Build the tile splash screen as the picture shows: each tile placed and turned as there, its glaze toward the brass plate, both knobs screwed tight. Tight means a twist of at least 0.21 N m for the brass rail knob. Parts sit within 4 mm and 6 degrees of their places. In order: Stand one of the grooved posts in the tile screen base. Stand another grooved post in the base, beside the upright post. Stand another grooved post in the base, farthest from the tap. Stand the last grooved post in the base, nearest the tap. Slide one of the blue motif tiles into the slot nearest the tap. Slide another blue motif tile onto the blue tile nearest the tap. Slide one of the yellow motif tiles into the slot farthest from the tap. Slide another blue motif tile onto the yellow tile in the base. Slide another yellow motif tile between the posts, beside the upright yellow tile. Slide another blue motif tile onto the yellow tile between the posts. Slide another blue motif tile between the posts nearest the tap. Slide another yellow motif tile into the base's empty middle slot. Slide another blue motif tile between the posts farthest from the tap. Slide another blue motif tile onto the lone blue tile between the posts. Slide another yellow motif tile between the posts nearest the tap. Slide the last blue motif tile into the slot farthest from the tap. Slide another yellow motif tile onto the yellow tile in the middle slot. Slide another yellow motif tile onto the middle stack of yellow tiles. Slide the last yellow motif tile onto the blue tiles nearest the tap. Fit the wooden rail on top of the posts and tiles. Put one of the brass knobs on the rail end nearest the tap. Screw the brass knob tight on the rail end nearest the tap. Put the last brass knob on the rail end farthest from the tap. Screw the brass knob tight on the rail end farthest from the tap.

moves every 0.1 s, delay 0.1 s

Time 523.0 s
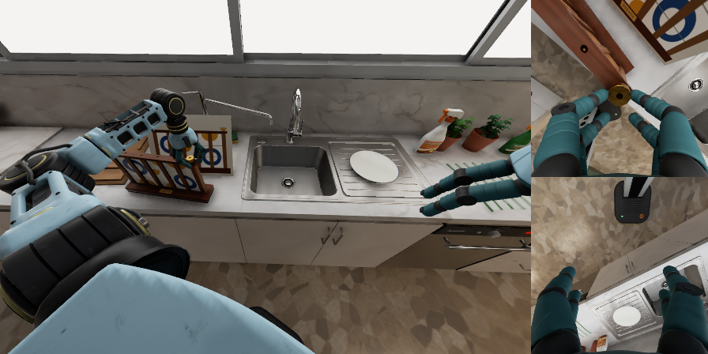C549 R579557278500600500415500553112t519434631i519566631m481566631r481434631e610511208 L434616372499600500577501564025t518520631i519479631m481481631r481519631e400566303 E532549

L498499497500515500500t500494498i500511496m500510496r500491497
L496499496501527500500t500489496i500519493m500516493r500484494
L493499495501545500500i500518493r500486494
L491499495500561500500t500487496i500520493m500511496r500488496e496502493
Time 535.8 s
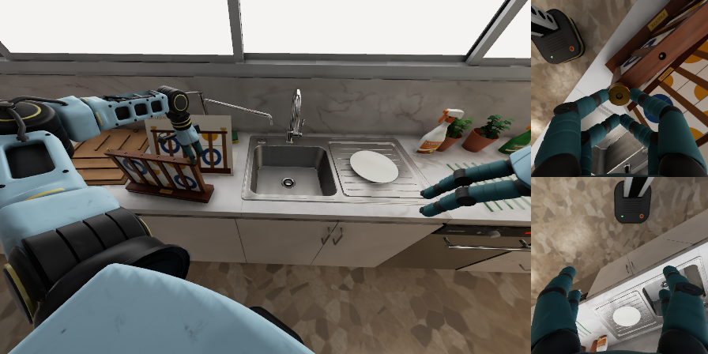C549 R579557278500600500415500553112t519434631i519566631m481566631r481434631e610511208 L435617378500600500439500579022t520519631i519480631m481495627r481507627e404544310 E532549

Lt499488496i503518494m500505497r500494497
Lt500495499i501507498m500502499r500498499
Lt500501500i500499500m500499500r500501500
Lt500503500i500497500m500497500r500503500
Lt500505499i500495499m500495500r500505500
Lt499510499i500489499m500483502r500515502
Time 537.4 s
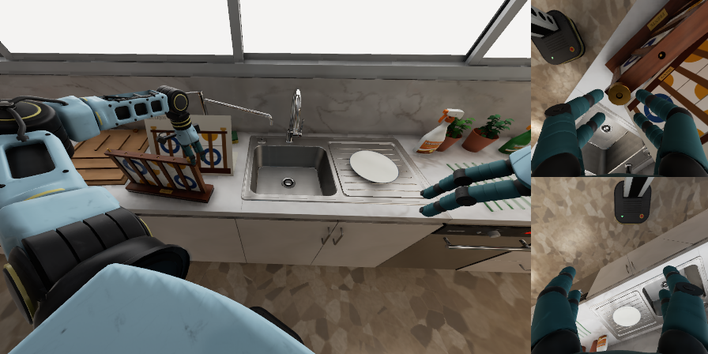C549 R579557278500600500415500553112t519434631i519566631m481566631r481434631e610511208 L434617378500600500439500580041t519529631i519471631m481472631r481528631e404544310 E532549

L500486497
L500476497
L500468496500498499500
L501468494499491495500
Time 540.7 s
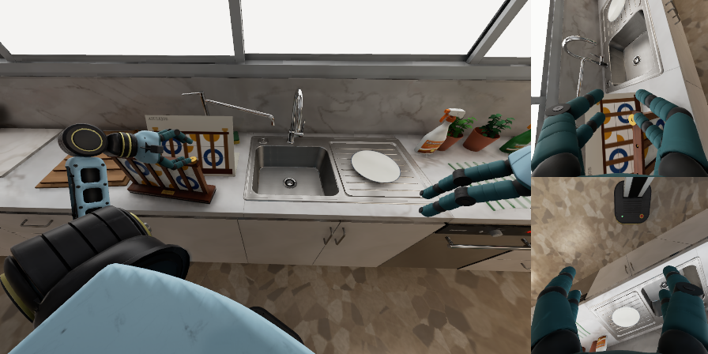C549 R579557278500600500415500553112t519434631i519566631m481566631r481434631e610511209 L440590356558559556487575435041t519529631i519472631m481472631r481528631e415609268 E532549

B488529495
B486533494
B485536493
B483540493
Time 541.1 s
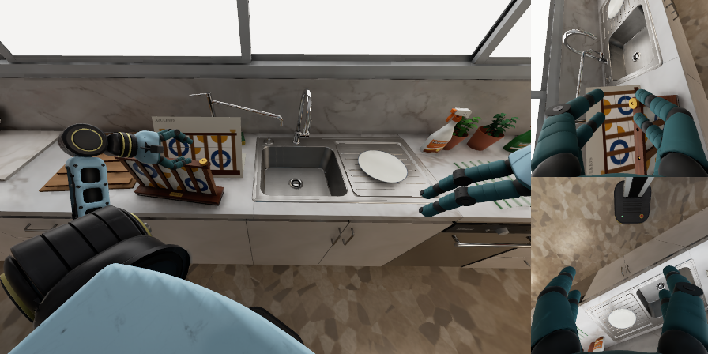C549 R579557278500600500415500553112t519434631i519566631m481566631r481434631e611511209 L440590356558559556487575435041t519529631i519472631m481472631r481528631e417609268 E532549

B481545492
L499500499 B479549491
B479552491
B478554490
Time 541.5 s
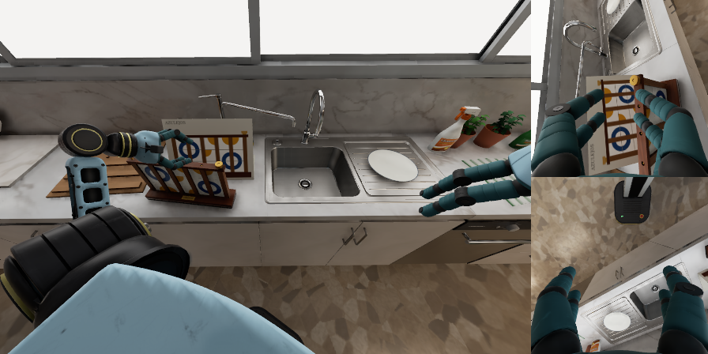C549 R579557278500600500415500553112t519434631i519566631m481566631r481434631e612511209 L440590356558559556487575435041t519529631i519472631m481472631r481528631e417609267 E532549

B476557490
B475560489
B474563489
B473564488
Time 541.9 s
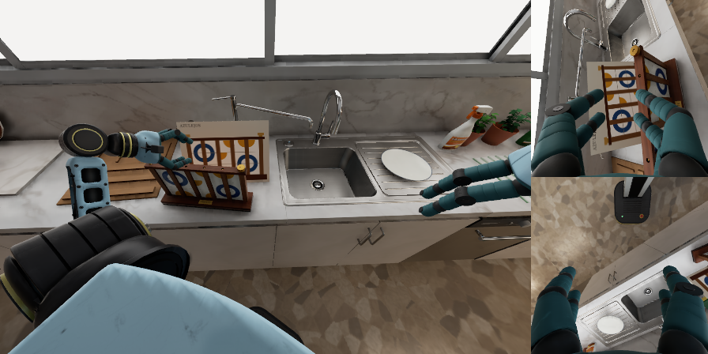C549 R579557278500600500415500553112t519434631i519566631m481566631r481434631e613511209 L441590356558559556487575435041t519529631i519472631m481472631r481528631e418609267 E532549

B472566488
B472568488
B472569488
B471569488
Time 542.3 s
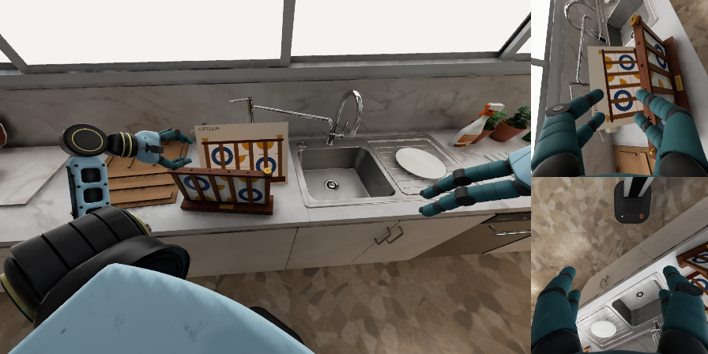C549 R579557278500600500415500553112t519434631i519566631m481566631r481434631e613511209 L441590356558559556487575435041t519529631i519472631m481472631r481528631e419609267 E532549

B471570487
B471570487
B471570487
B471570488
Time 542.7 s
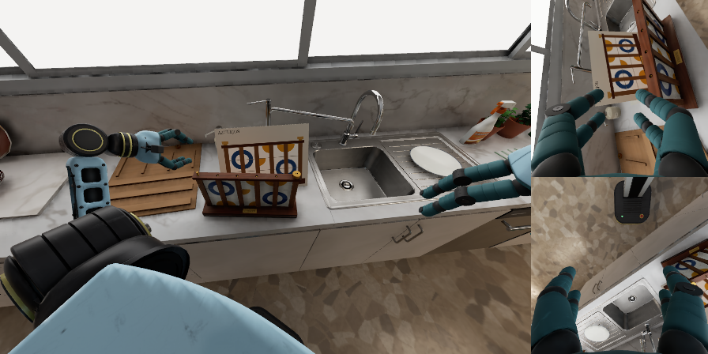C549 R579557278500600500415500553112t519434631i519566631m481566631r481434631e614511209 L441590356558559556487575435041t519529631i519472631m481472631r481528631e419609267 E532549

B471569488
B472568488
B473566488
B473565488
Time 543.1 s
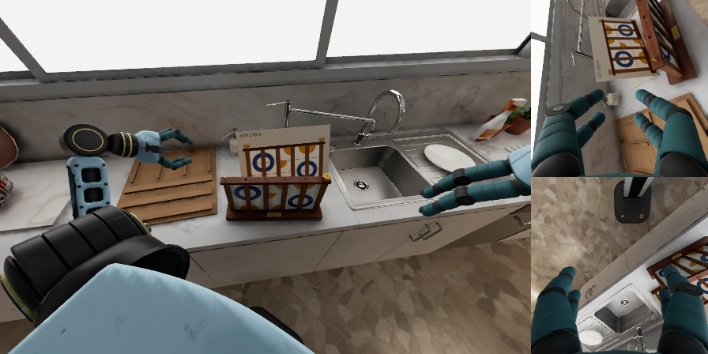C549 R579557278500600500415500553112t519434631i519566631m481566631r481434631e614511209 L441590356558559556487575435041t519529631i519472631m481472631r481528631e419609267 E532549

B474563489
B475560489
B476557489
B477555490
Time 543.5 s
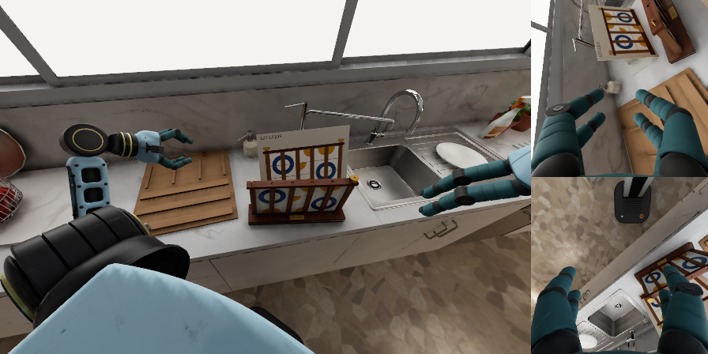C549 R579557278500600500415500553112t519434631i519566631m481566631r481434631e610511209 L441590356558559556487575435041t519529631i519472631m481472631r481528631e416609268 E532549

B478552491
B480549491
B481545492
B483542493
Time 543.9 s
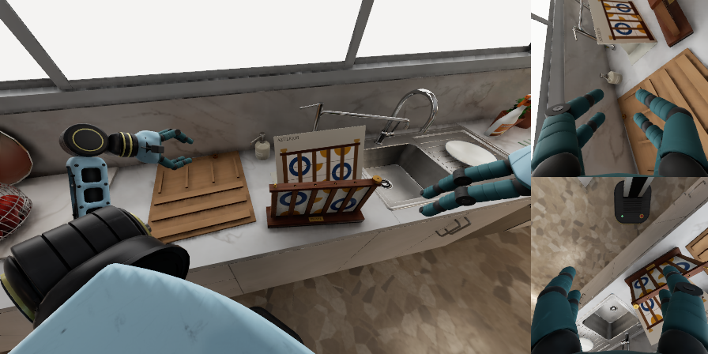C549 R579557278500600500415500553112t519434631i519566631m481566631r481434631e613511209 L441590356558559556487575435041t519529631i519472631m481472631r481528631e418609267 E532549

B484538493
B486533494
B488529495
B490525496
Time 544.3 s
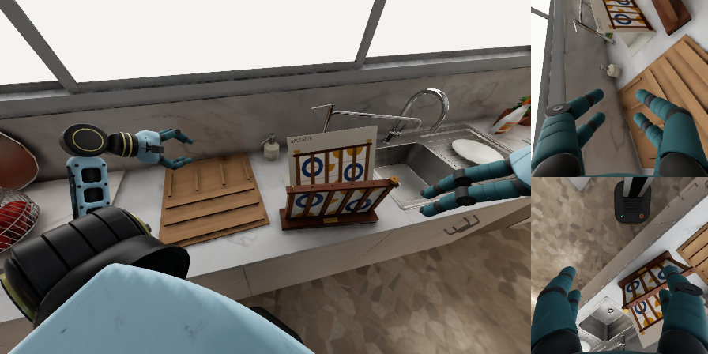C549 R579557278500600500415500553112t519434631i519566631m481566631r481434631e612511208 L441590356559559556487575435041t519529631i519472631m481472631r481528631e418609267 E532549

B491520496
B493515497
B495511498
B497507499
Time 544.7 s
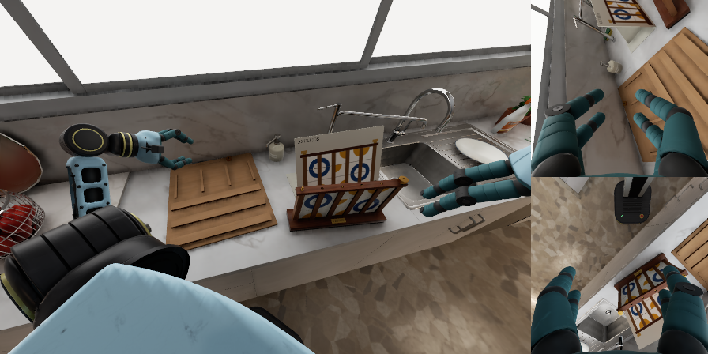C549 R579557278500600500415500553112t519434631i519566631m481566631r481434631e611511208 L441590356559559556487575435041t519529631i519472631m481472631r481528631e417609268 E532549

hold
hold
hold
R501501498 L501500498
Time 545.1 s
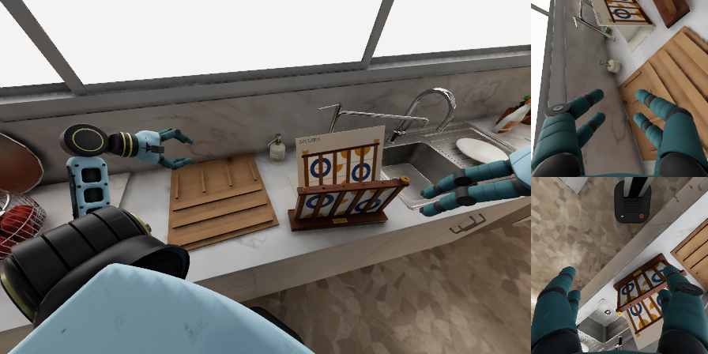C549 R579557278500600500415500553112t519434631i519566631m481566631r481434631e610511209 L441590356558559556487575435041t519529631i519472631m481472631r481528631e416609268 E532549

R499504498e500505500 L499504498e500505500
R499511498e500512500 L499511498e500512500
R499519498e500520500 L499519499e500520501
R500527499e500526500 L500527499e501526499
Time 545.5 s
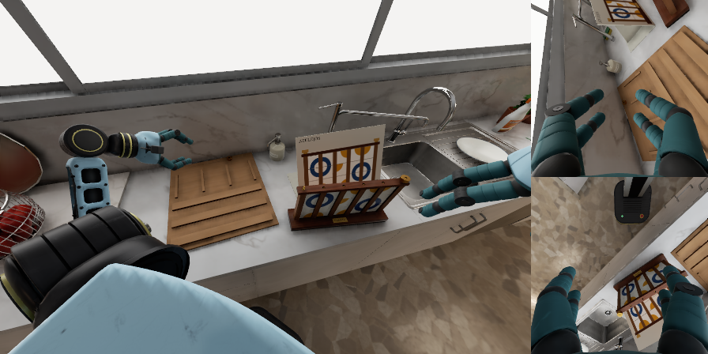C549 R579557278500600500415500553112t519434631i519566631m481566631r481434631e610510209 L441590356558559556487575435041t519529631i519472631m481472631r481528631e416608268 E532549

R501534499e501529500 L501533499e502530497
R501534499e501530500 L501533499e502530497
R500531498e501529500 L500531498e501529498
R500528498e500528500 L499528498e500528499
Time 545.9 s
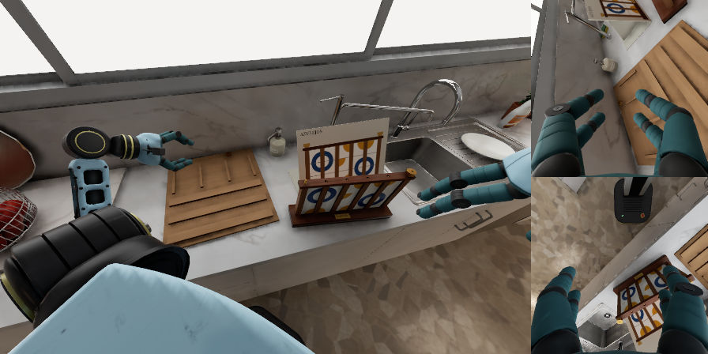C549 R579559278500600500415500553112t519434631i519566631m481566631r481434631e610510209 L441592356558559556487575435041t519529631i519472631m481472631r481528631e416608267 E532549

R499528498e500528500 L499528498e500528500
R500528498e500528500 L500527499e500528501
R500526498e500528500 L500526499e499528502
R500527499e500528500 L500526499e499528501
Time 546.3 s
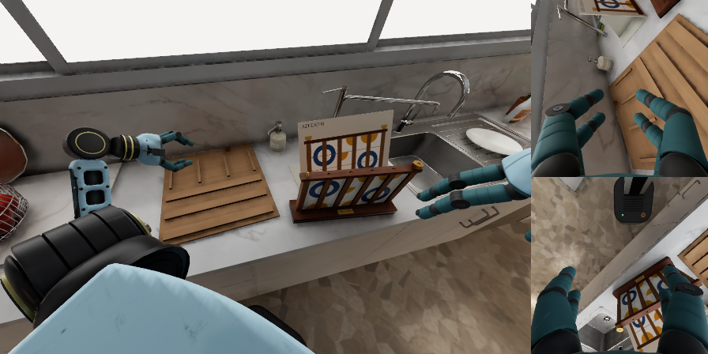C549 R579559278500600500415500553112t519434631i519566631m481566631r481434631e610510209 L441592356558559556487575435041t519529631i519472631m481472631r481528631e416608267 E532549

R500527499e500528500 L500527499e499528500
R500528499e500528501 L500527498e500528500
R500528498e500528500 L500527498e500528500
R500527498e500528500 L500526498e500528501
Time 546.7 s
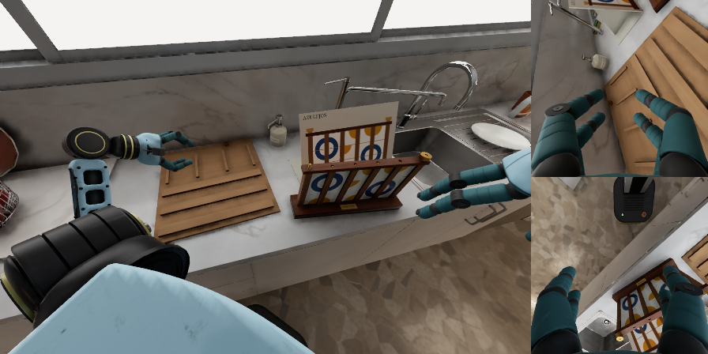C549 R579559278500600500415500553112t519434631i519566631m481566631r481434631e610510209 L441592356558559556487575435041t519529631i519472631m481472631r481528631e416608267 E532549

R500523498e499527500 L500523499e498527503
R500516498e499522500 L500516499e497521504
hold
hold
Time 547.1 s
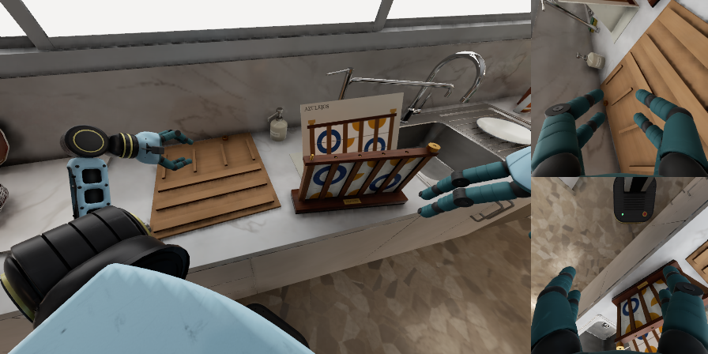C549 R579557278500600500415500553112t519434631i519566631m481566631r481434631e610510209 L441591356558559556487575435041t519529631i519472631m481472631r481528631e416608268 E532549

hold
hold
L503504510498495497500
L505507523496490493500
L507511540493481487500
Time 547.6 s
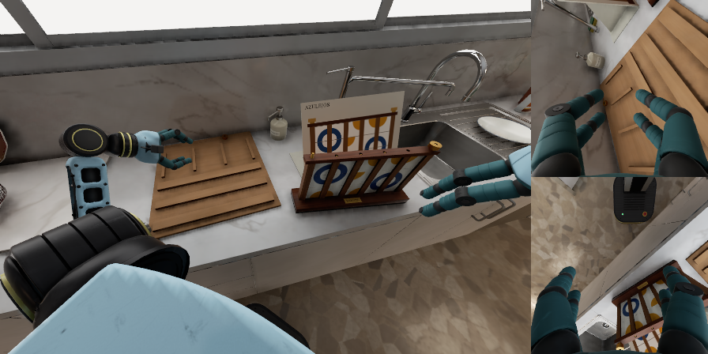C549 R579557278500600500415500553112t519434631i519566631m481566631r481434631e610511209 L441590356558558556488575435041t519529631i519472631m481472631r481528631e416609268 E532549

L509514553490473483500
L511517565487466478500
R500500499 L512519574486460476500
L513522580487457474500
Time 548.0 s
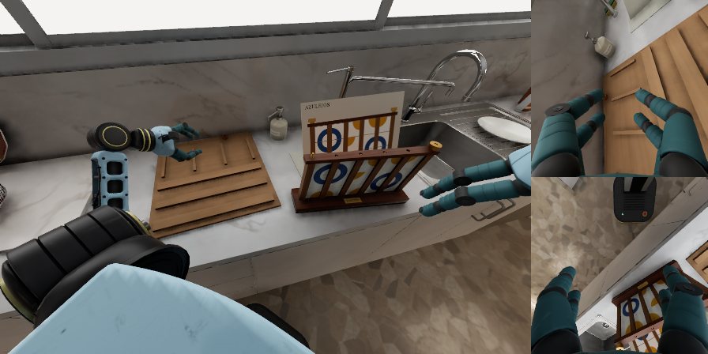C549 R579557278500600500415500553112t519434631i519566631m481566631r481434631e610511209 L443595372553556564516567428041t519529631i519472631m481472631r481529631e418609275 E532549

L514524583489454474500e542506546
L515526583491453473500
L516528582492452473500
L517528576494453473500
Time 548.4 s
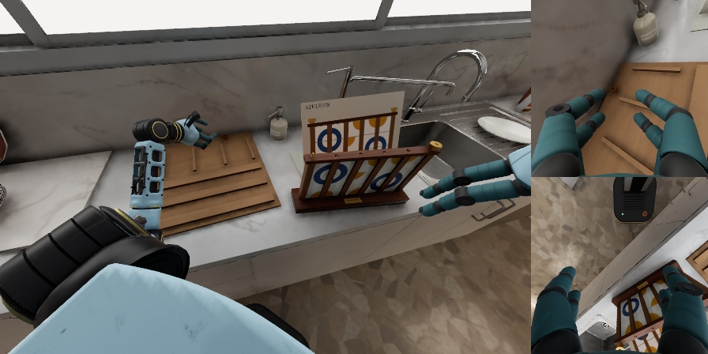C549 R579557278500600500415500553112t519434631i519566631m481566631r481434631e610511208 L447602398535554577565545439041t519529631i519472631m481472631r481529631e429611289 E532549

L518527569496455473500
L517526556498460476500
L516524545499465479500
L512522532500473484500
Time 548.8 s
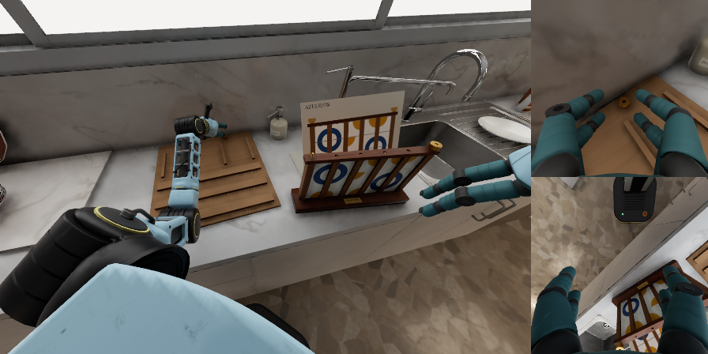C549 R579557278500600500415500553112t519434631i519566631m481566631r481434631e609511208 L451611421511553584596517477041t519529631i519472631m481472631r481529631e449608303 E532549

L508519522500481488500
L504514512500489493500
hold
hold
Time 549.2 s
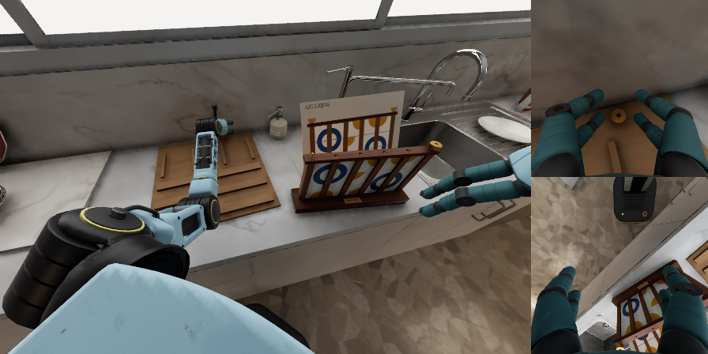C549 R579557278500600500415500553112t519434631i519566631m481566631r481434631e609511208 L453618431499553585600501501041t519529631i519472631m481472631r481529631e459604309 E532549

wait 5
L499499499
hold
hold
L499507503t500498500i500503500m500503500r500497500
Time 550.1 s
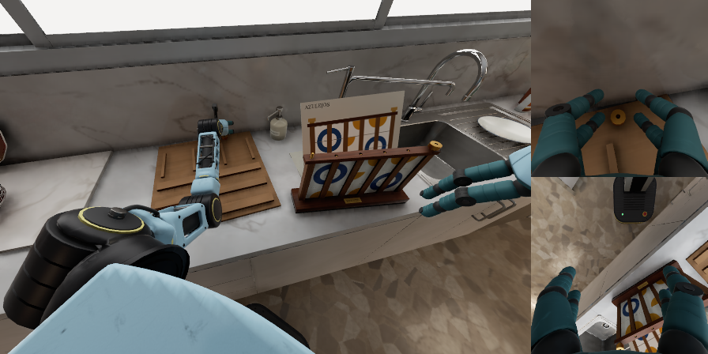C549 R579557278500600500415500553112t519434631i519566631m481566631r481434631e609511208 L453619431498553585600500503041t519529631i519472631m481472631r481529631e460604309 E532549

L498515506t500494499i500510498m500509498r500491498
L498522509t500498500i500504500m500504500r500497500
L497525509t500493499i500510498m500510498r500490498
L498523507t500502501i500496501m500497501r500503501
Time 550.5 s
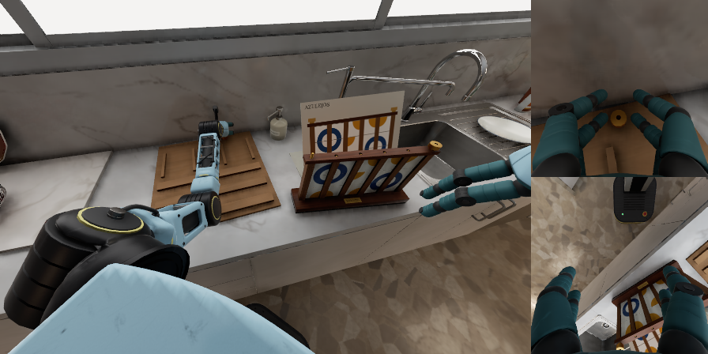C549 R579557278500600500415500553112t519434631i519566631m481566631r481434631e609511208 L453623433498553585600500502031t519525630i519477630m481477630r481523630e459603310 E532549

L498518504
L499511501m500494501
hold
hold
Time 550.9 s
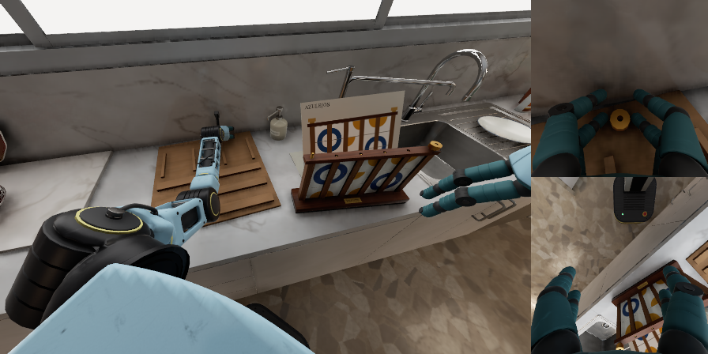C549 R579557278500600500415500553112t519434631i519566631m481566631r481434631e609511208 L452629435498553585600500503035t519526631i519475631m481475631r481525631e458601312 E532549

hold
hold
Lt500494500i500505500m500504500r500495500
L501498499
Lt500494500i500505500m500504500
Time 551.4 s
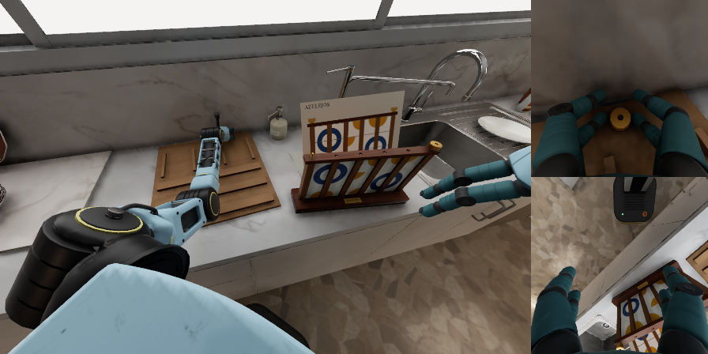C549 R579557278500600500415500553112t519434631i519566631m481566631r481434631e609511208 L452630435498553585600500503032t519524631i519476631m481475631r481524631e458601312 E532549

Lt500495500i500505500m500504500r500495500
Li500504500m500504500r500495500
Lm500504500r500496500
Lt500497499i500504499m500504499r500496499
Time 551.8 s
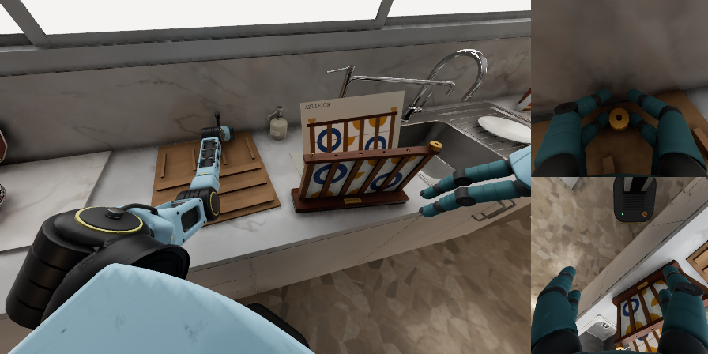C549 R579557278500600500415500553112t519434631i519566631m481566631r481434631e609511208 L452630435498553585600500503020t519518631i519481631m481479631r481520631e458601312 E532549

Lt499500500i500501500m500504500r500497500
Lm500504500
Lt500501500m500505500r500496499
Lm500505499r500495499
Lm500506499
Lr500494499
Lm500507498r500494498
Lr500493498
Lm500508498
L500497498r500492498
L500492497m500508498
L502487493m500509497r500491497
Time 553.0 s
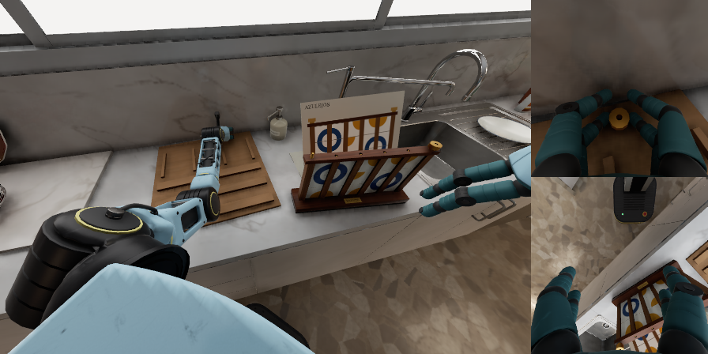C549 R579557278500600500415500553112t519434631i519566631m481566631r481434631e609511208 L452630435498553585600500503019t519517631i519482631m481480632r481520632e459601312 E532549

L504483487
L509485478500502499500r500490497
L513490468500504499500m500510497
L518495458500506500500
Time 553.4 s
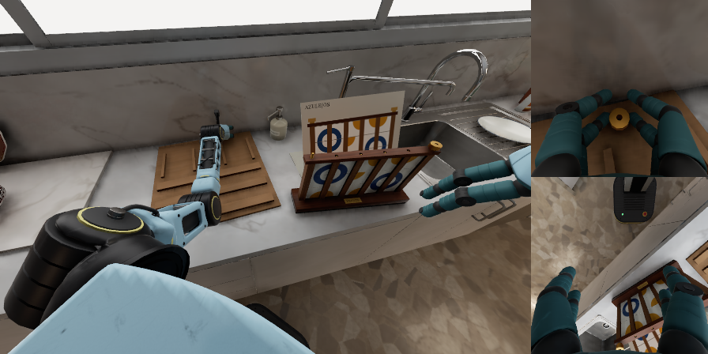C549 R579557278500600500415500553112t519434631i519566631m481566631r481434631e609511208 L453626433498553585600500502019t519517631i519482631m481480632r481520632e460604309 E532549

L522498450500507500500r500489497
L525499444500508500500m500511496r500489496e502528452
L527499440500508500500r500488496
L527499438500509500500m500512496
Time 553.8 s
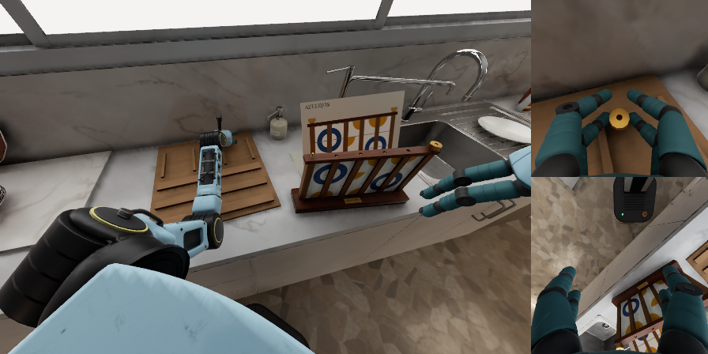C549 R579557278500600500415500553112t519434631i519566631m481566631r481434631e609511208 L460625418504553585600500495019t519518631i519482631m481480632r481520632e461612297 E532549

L528500437500509500500r500487496
L527500439500509500500
L525500444500508500500m500512496
L522499451500507499500m500513496r500486495
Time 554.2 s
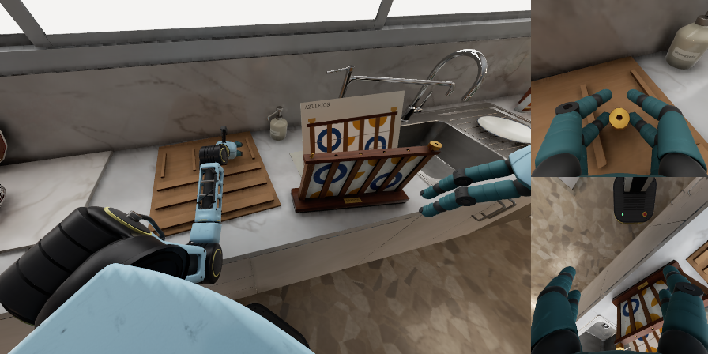C549 R579557278500600500415500553112t519434631i519566631m481566631r481434631e609511208 L469625399511553584599500486019t519518631i519482631m481481631r481520632e462619280 E532549

L518500458500506499500
L515500466500505499500
L511500474500504500500m500514495r500485495
L507500483e496500486
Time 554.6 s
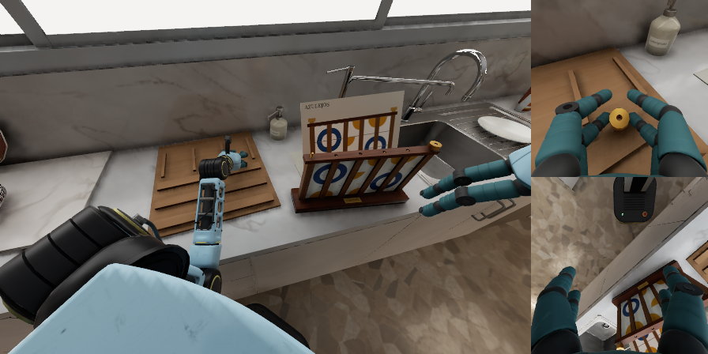C549 R579557278500600500415500553112t519434631i519566631m481566631r481434631e609511209 L475624385517553583598500480019t519518631i519482631m481481631r481520632e463620267 E532549

L504499490500502500500e496500493
Lm500515495r500484494
hold
hold
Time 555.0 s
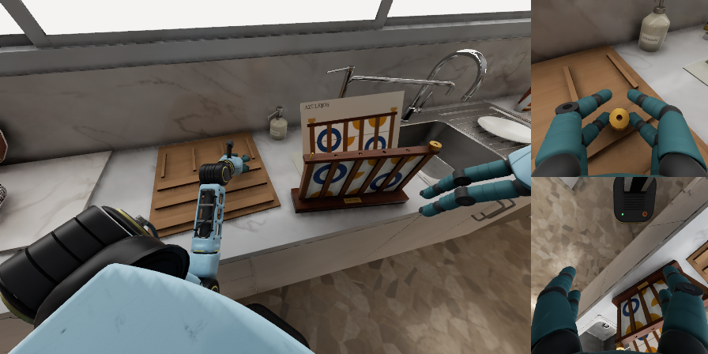C549 R579557278500600500415500553112t519434631i519566631m481566631r481434631e609511209 L477625381519553583597500477019t519518631i519482631m481481631r481520632e462621263 E532549

Lm500516495r500483494
hold
hold
L500501499m500517494r500482494
L500503499r500482493
